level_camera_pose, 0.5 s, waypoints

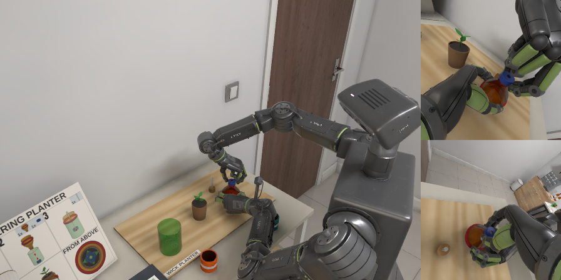R 98 871 1126, 1 100 0, 99 -1 14, 24, tips 23 27 123, 23 63 124, 5 69 125, -10 43 56, -22 41 51. L 95 935 1113, -3 46 89, 100 -2 5, 69, tips 17 -5 125, 24 -86 125, 6 -92 125, -10 -42 56, -22 -42 51. Base. Camera 982, 1 52 85, 100 -1 0
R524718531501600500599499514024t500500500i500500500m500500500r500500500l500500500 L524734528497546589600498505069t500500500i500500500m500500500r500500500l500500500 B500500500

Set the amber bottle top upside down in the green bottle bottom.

R524718531501600500599499515056t493485501i501520501m501513500r500498507l500498507 L524734528496546588600498506054t499490500i500504500m500507499r500500501 B500499500
